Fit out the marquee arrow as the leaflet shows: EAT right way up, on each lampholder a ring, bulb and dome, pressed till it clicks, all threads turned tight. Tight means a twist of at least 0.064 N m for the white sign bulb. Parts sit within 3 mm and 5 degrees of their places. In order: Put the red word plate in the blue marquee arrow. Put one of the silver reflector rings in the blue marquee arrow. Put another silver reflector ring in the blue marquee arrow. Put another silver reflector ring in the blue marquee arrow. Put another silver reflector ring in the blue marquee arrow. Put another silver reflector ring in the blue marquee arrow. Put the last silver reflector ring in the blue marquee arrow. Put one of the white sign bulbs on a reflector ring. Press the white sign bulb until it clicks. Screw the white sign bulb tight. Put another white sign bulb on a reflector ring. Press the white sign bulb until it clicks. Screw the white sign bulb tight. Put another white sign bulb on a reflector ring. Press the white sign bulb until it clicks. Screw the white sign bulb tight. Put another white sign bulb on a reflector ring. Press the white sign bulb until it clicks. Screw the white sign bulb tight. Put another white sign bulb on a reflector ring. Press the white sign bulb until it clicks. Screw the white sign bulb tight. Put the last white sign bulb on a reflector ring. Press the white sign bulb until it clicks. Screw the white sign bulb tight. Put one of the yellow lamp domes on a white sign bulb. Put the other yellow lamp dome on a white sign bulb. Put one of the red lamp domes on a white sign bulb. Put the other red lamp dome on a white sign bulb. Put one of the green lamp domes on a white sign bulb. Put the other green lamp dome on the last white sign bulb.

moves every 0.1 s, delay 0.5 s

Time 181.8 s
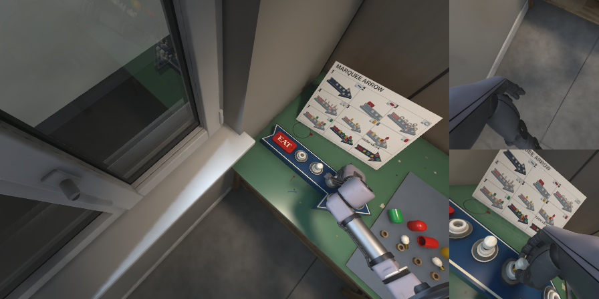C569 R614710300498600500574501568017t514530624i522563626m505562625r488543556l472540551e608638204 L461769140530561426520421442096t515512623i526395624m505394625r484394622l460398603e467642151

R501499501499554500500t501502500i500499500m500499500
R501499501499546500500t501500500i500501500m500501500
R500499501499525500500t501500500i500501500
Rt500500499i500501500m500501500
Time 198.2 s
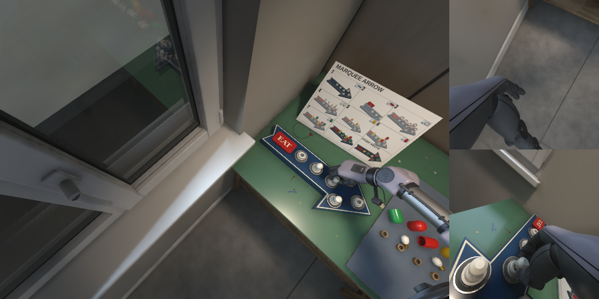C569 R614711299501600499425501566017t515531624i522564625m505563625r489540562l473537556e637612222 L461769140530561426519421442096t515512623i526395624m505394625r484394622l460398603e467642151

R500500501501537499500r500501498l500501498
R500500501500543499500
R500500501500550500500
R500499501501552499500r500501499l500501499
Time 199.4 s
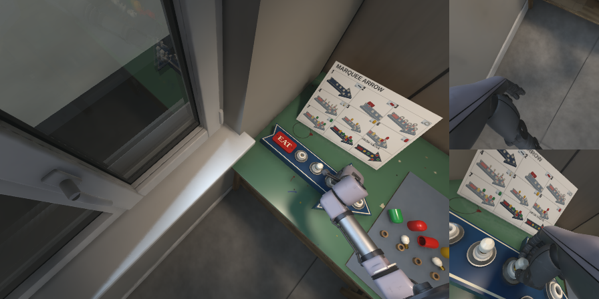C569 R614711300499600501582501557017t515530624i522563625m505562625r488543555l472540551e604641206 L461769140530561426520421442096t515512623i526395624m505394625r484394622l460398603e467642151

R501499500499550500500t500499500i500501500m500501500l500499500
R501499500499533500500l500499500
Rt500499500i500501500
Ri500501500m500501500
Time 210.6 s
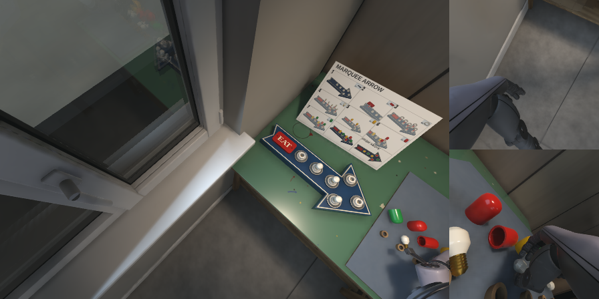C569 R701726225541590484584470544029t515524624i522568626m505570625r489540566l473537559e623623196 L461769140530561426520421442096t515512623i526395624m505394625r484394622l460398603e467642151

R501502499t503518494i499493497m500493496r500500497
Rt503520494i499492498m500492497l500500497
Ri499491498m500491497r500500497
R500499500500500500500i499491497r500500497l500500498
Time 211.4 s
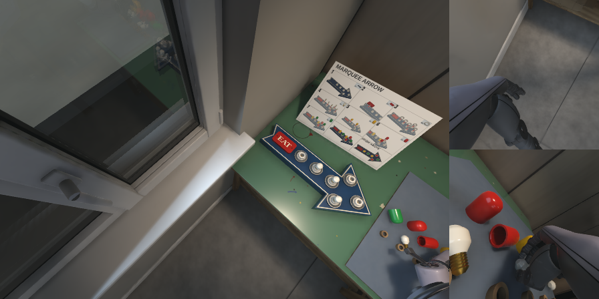C569 R701726225540590483585471544018t514530624i522563625m505563625r489540563l473537557e622624198 L461769140530561426519421442096t515512623i526395624m505394625r484394622l460398603e467642151

R483477523500493502500t502514496m500493497l500501498
R476482533501490503500t502516495i499492497m500492497r500501498
R472486540501489504500t502518494i499491497m500491496r500501499l500501499
R471488542500488504500r500501499l500501499
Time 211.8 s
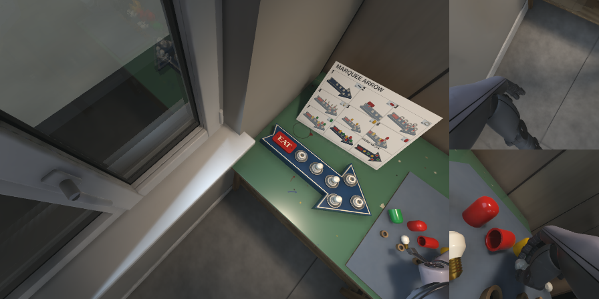C569 R701722225540590484584471545018t514530624i522563625m505562625r489540559l473537554e625621195 L461769140530561426519421442096t515512623i526395624m505394625r484394622l460398603e467642151

R470490542500488503500r500502499
R468491542501488503500t501517495l500501499
R467492542501488504500
R468494541500488504500t501515496m500492497
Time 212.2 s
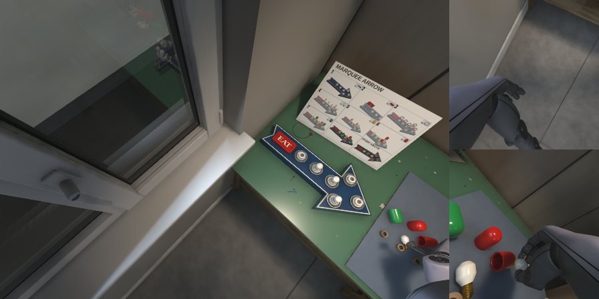C569 R693713237539592489579473554018t514530624i522563625m505562625r488541557l473538552e632608191 L461769140530561426519421442096t515512623i526395624m505394625r484394622l460398603e467642151

R467495542500488504500t501514496i499493498m500493497
R466495542500489504500t501512497
R466496540499489503500i500494498
R464497540499489503500
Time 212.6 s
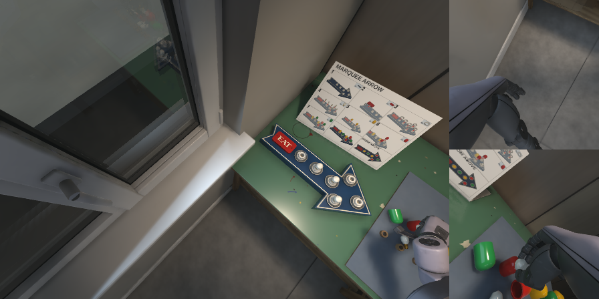C569 R679708255536593496570477567017t514530624i522563625m505562625r488543556l472540551e637603195 L461769140530561426519421442096t515512623i526395624m505394625r484394622l460398603e467642151

R463497538500489504500m500494498
R462497538500489504500
R462498537499490503500
R461498535499490503500
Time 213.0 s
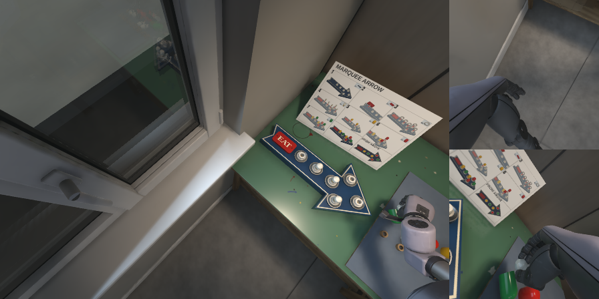C569 R665706273531595501559481579018t514529624i522562625m505562625r488543556l472540551e638603199 L461769140530561426519421442096t515512623i526395624m505394625r484394622l460398603e467642151

R459497535499489503500
R460497534499490502500
R459498533499490503500
R458498532499490503500
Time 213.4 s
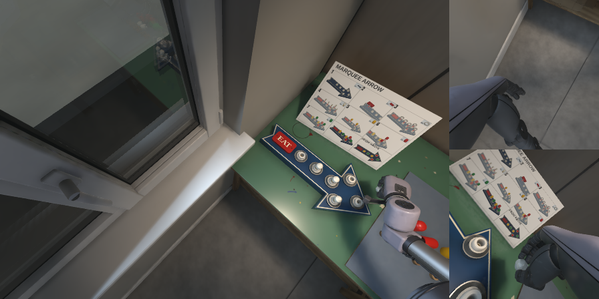C569 R649705290526597504546484587018t514529624i522562625m505563625r488543556l472540551e635610203 L462769140530561426519421442096t515512623i526395624m505394625r484394622l460398603e467642151

R458498531499490502500
R456499530499489502500
R455499529498489503500
R454499528498489503500
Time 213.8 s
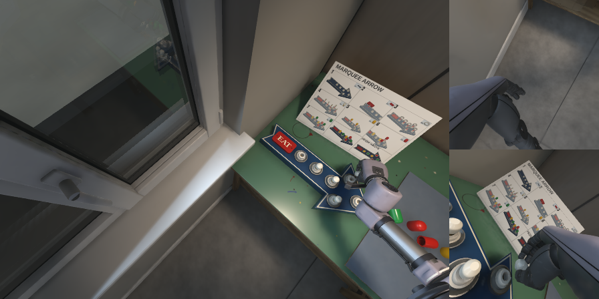C569 R631704305521598506533487594018t514529624i522562625m505563625r488543556l472540551e627623206 L462769140530561426519421442096t515512623i526395624m505394625r484394622l460398603e467642151

R453500528498489502500m500493497
R454501526498489502500
R454501525498489502500
R453502525498489503500
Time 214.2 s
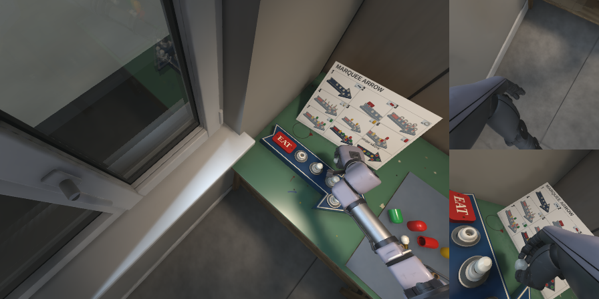C569 R612704319516598507518490598018t514529624i522562625m505563625r488543556l472540551e614636212 L461769140530561426520421442096t515512623i526395624m505394625r484394622l460398603e467642151

R451504524498489503500
R452506523497489502500t501514496i500493498m500492497
R453506522497488502500t501513496m500493497
R454506522498488502500
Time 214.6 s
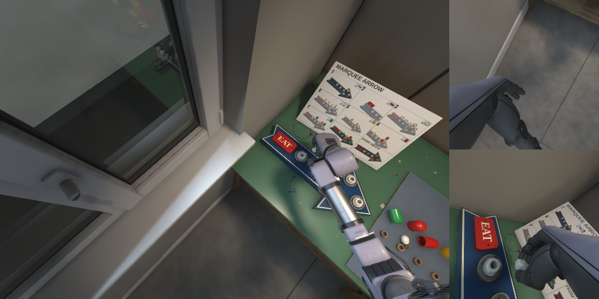C569 R592704330512599506502494600018t514529624i522562625m505563625r488543556l472540551e598646222 L461769140530561426520421442096t515512623i526395624m505394625r484394622l460398603e467642151

R462505517498491502500t501515496m500492497
R473504512499494501500t501517495i499492498m500491496
R487502506t501515496m500492497
R496500501500499501500t501512497i500494498m500493497
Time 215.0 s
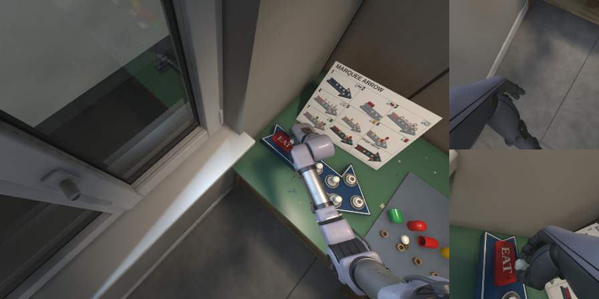C569 R571706341508600503485498599018t514529624i522562625m505562625r488543556l472540551e580650233 L461769140530561426520421442096t515512623i526395624m505394625r484394622l460398603e467642151

hold
R501500500500500500500
B500499500
B499490500
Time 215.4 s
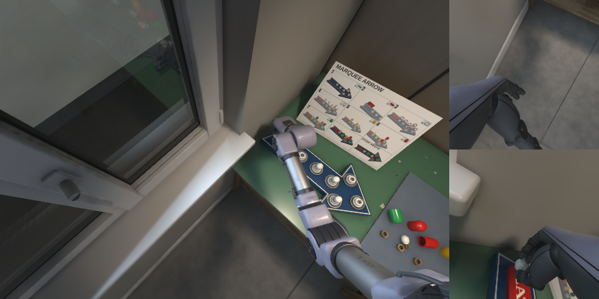C569 R556708347506600502473499596018t513530624i522562625m505563625r488543556l472540551e568650243 L461769140530561427520421442096t515512623i526395624m505394625r484394622l460398603e467642151

B497475500
B495461499
R506499501 B494454499
B494454499
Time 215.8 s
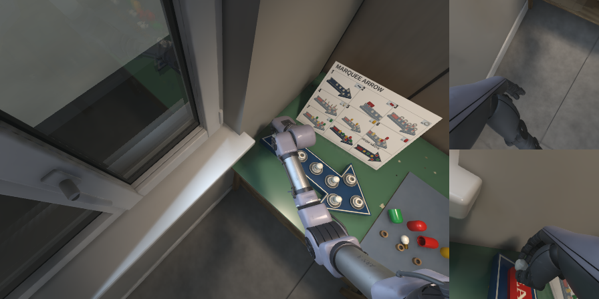C569 R556708347505600502473499596018t513529624i522562625m505562625r488543556l472540551e567650244 L461769140530561426519421442096t515512623i526395624m505394625r484394622l460398603e467642151

B495464499
B498480499
hold
hold
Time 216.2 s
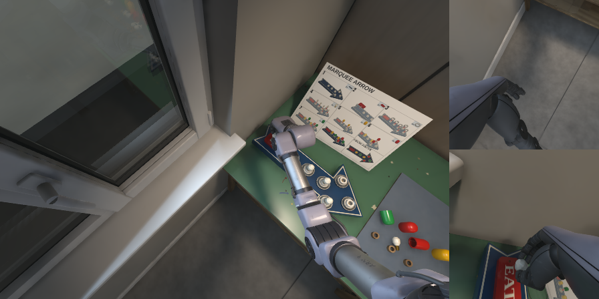C569 R558710347505600502472499596018t513529624i522562625m505562625r488543556l472540551e567653243 L465771139531561427520421443096t515512623i526395624m505394625r484394622l460398603e468644150

hold
hold
hold
hold
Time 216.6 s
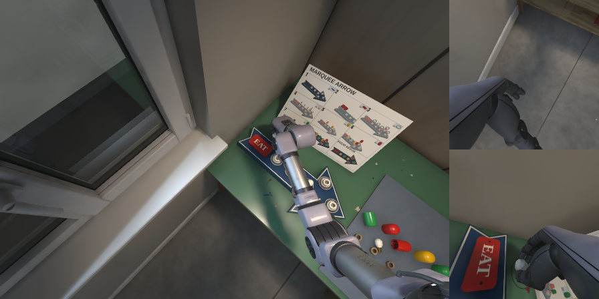C568 R556708349505600502473499596018t513529624i522562625m505562625r488543556l472540551e566651245 L462770141530561426519421442096t515512623i526395624m505394625r484394622l460398603e465643152

hold
hold
R501500498499500503500
R502499495498500508500
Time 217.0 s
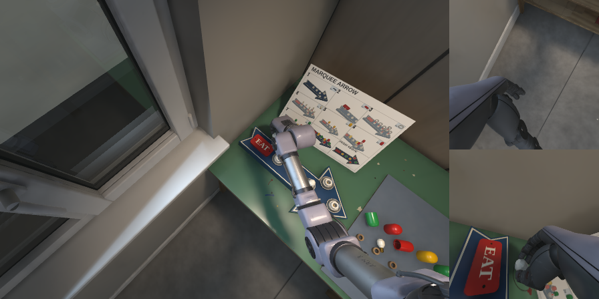C569 R557707347505600502472499596018t513529624i522562625m505562625r488543556l472540551e569650244 L464768139531561427520421443096t515512623i526395624m505394625r484394622l460398603e469641150

R505498492496500512500
R506498490495500516500
R506498489495500518500t503514497m500492497
R506498490495500518500t503515496i500493498m500491496
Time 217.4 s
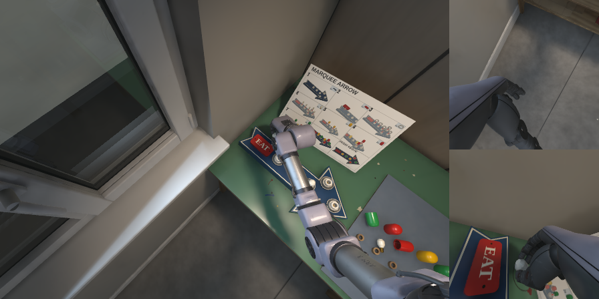C569 R557707347504600502472499596018t513529624i522562625m505562625r488543556l472540551e569650244 L464768139531561427520421443096t515512623i526395624m505394625r484394622l460398603e470641150

R505499489495500518500t503517495i499492498
R505498489495500518500t502518495m500491496
R506498489495500518500
R506499490495500518500
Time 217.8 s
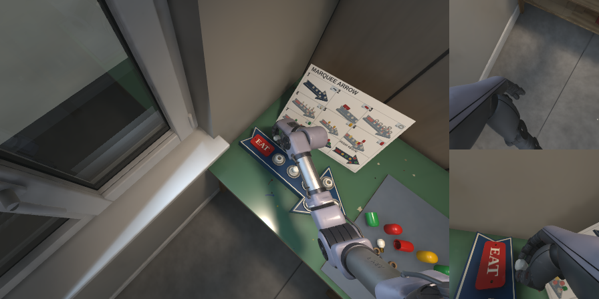C569 R558707344485599496472500596018t513529624i522562625m505562625r488543556l472540551e577649243 L464768139531561427520421443096t515512623i526395624m505394625r484394622l460398603e470641150

R505499490494500518500
R505499489494500519500t501515495m500492496
R506499488495500518500t501516495m500491496
R506500488495500518500
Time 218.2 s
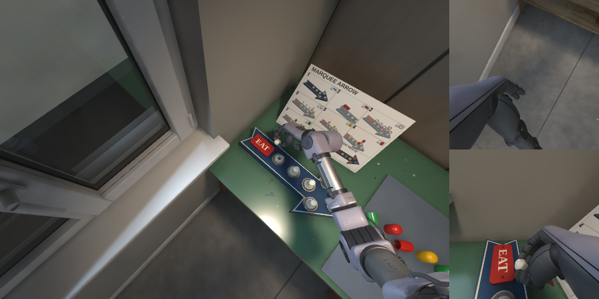C569 R559706339461591489472500596017t514530624i522562625m505562625r488543556l472540551e590647242 L464768139531561427520421443096t515512623i526395624m505394625r484394622l460398603e470641150

R505500489495500518500
R505500490495500518500t501517495
R505500489494500518500
R504500489495500517500t501515496m500492497
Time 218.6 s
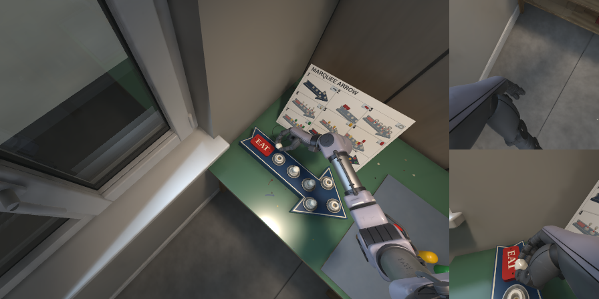C569 R560705334438577482472500596017t514530624i522562625m505562625r488543556l472540551e600643243 L464768139531561427520421443096t515512623i526395624m505394625r484394622l460398603e470641150

R504500491496500515500t501517495m500491496
R503501493496500513500t501511497i500494498m500493497
R502503495497500509500
R500504497
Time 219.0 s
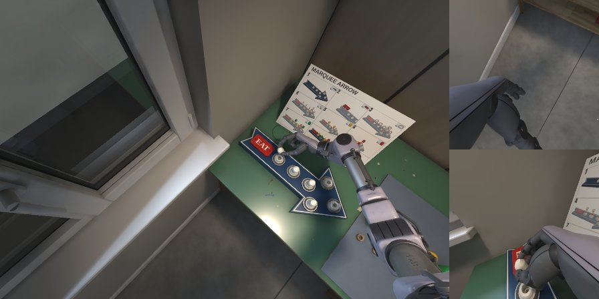C569 R562704329420556477472500596017t514530624i522562625m505562625r488543556l472540551e605639245 L464768139531561427520421443096t515512623i526395624m505394625r484394622l460398603e470641150

R500504499499499501500t501512497
hold
R500501501500500500500
R500501499
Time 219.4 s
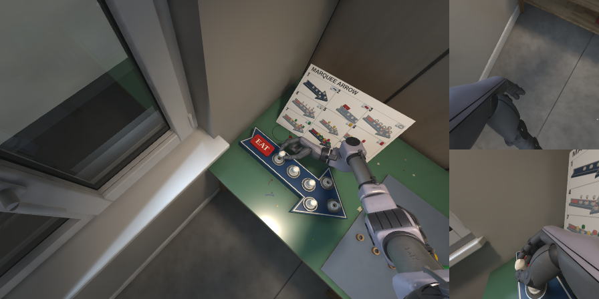C569 R563703325411537474472500596018t513529624i522562625m505562625r488543556l472540551e603638251 L464768139531561427520421443096t515512623i526395624m505394625r484394622l460398603e470641150

hold
hold
hold
R500503500502500499500
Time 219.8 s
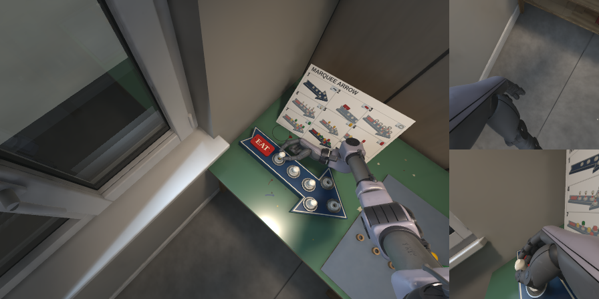C569 R563705325410535474472500596018t513529624i522562625m505562625r488543556l472540551e601637255 L464768139531561427520421443096t515512623i526395624m505394625r484394622l460398603e470641150

R501506500503500498500
R501508500
R500507501501500499500t501510498i500496499m500495498
R500505501t500503499i500499499m500498499
R500504500t500499500i500501500m500501500
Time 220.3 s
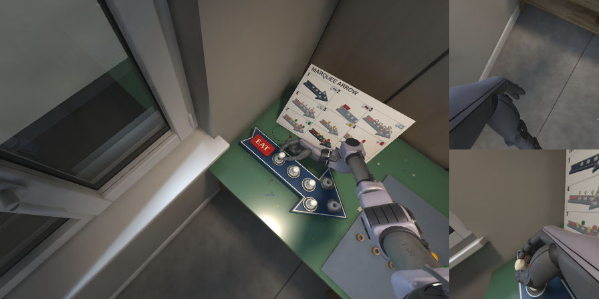C569 R563705324410535474472500596018t513529624i522562625m505562625r488543556l472540551e601637254 L464768139531561427520421443096t515512623i526395624m505394625r484394622l460398603e470641150

R500503499
Rt499499500m500501500
Rt500499500i500500499
Rt500497500i500502500m500503500
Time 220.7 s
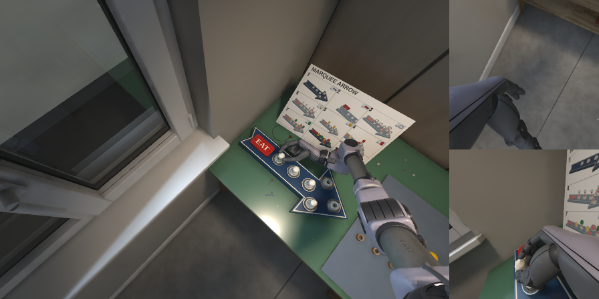C569 R563708325411537475472498596018t514529624i522562625m505562625r488543556l472540551e599637257 L464768139531561427520421443096t515512623i526395624m505394625r484394622l460398603e470641150

R500502498500500500500t500494500i501507500m500507500r500499503l500499502
Rt501495500i501508500m500509500r500497506l501498505
Ri501506500m500506500r500497506l501498506
Ri500502500m500501500r500498506l500499505
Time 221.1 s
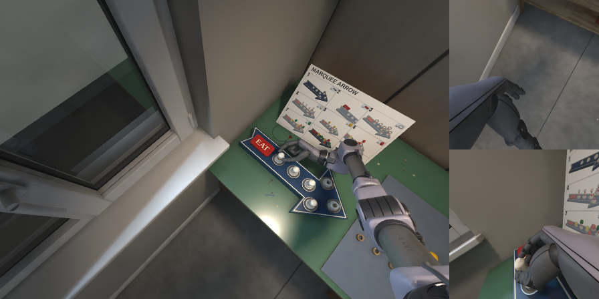C569 R563709325411537475472497596022t513528624i522565626m505564625r488543556l472540551e598637259 L464768139531561427520421443096t515512623i526395624m505394625r484394622l460398603e470641150

Ri500499500r500500505l500500504
hold
Rr500500502
Ri500499500
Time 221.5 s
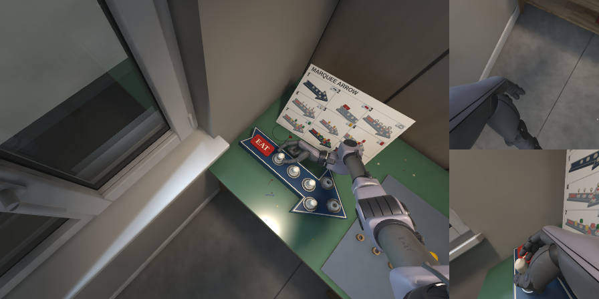C569 R563709324411537475472498596035t514522624i523572625m505572625r488541560l473538554e598637259 L464768139531561427520421443096t515512623i526395624m505394625r484394622l460398603e470641150

hold
hold
R500499500501500496500
R500499500502500492500
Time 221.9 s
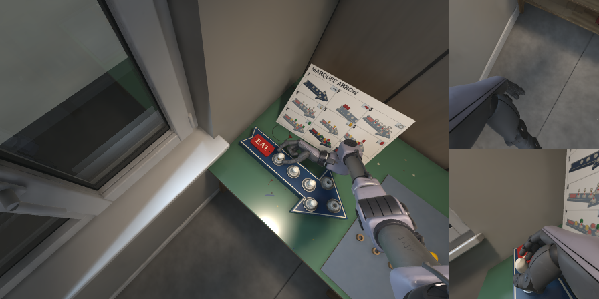C569 R563709324411537475472498596035t514522624i523572625m505572625r489540566l473538559e598637259 L464768139531561427520421443096t515512623i526395624m505394625r484394622l460398603e470641150

R499499499503500487500
R498498499504500484500
R497497499505500482500
R497497499505500482500
R496497499506500481500
R496498499506501481500
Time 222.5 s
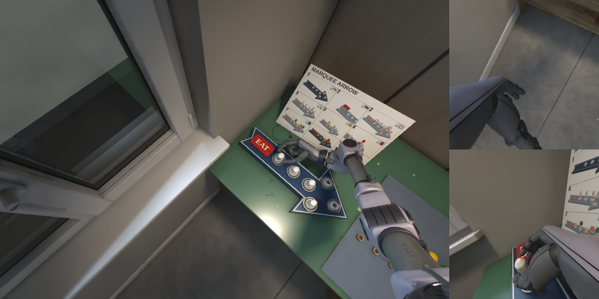C569 R563709324414545476472498596035t514522624i523572625m505572625r489540566l473538559e601638254 L464768139531561427520421443096t515512623i526395624m505394625r484394622l460398603e470641150

R496498499505501482500
R496498499505500482500
R496499499505500481500
R496500499505500481500
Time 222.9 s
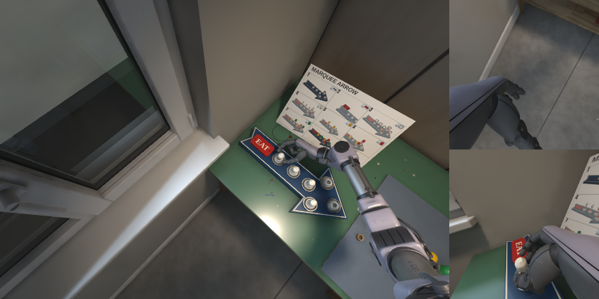C569 R563709324430568479471499596035t514522624i523572625m505572625r489540566l473538559e605640241 L464768139531561427520421443096t515512623i526395624m505394625r484394622l460398603e470641150

R496500499505500481500
R496500499505500481500
R496500499505500481500
R496501498505500481500
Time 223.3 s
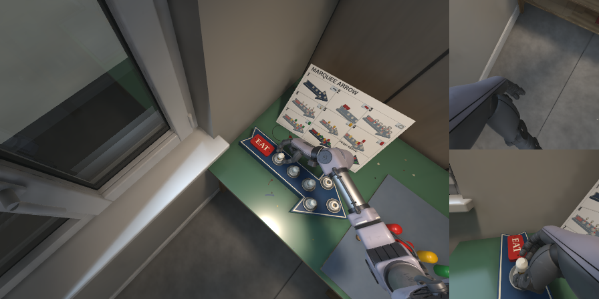C569 R562708324450586486471499596035t514522624i523572625m505572625r489540566l473538559e603643231 L464768139531561427520421443096t515512623i526395624m505394625r484394622l460398603e470641150

R496501499505500483500
R496501499504500486500
R499501499502486492500
R500502499501466497500
